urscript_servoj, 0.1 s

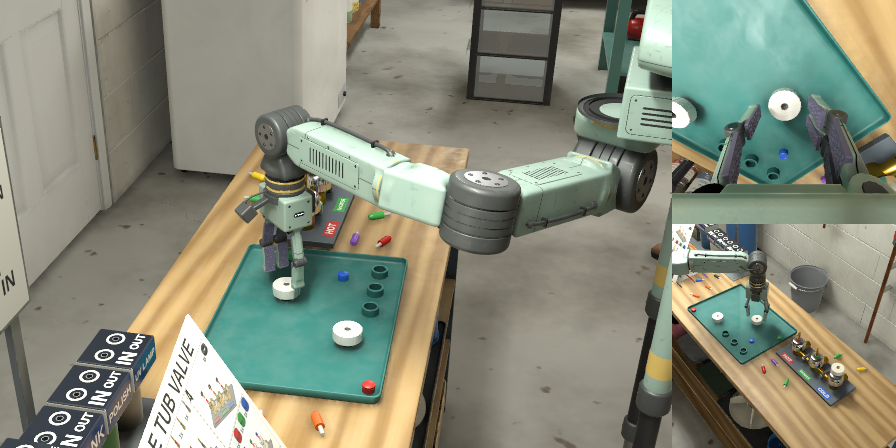R joints -71 99 88 100 -100 -90 99, 708 177 60, 0 0 -100, 78 -62 0, 59. Torso joints 560. Camera 205 1430 869, 28 -84 -47, -95 -32 1
servoj([-1.2309, 1.7351, 1.5381, 1.7389, -1.7372, -1.5768, 1.7281])
rq_move(129)
set_torso([0.560])

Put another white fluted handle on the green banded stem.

servoj([-1.2324, 1.7107, 1.5631, 1.7514, -1.7086, -1.5532, 1.7208])
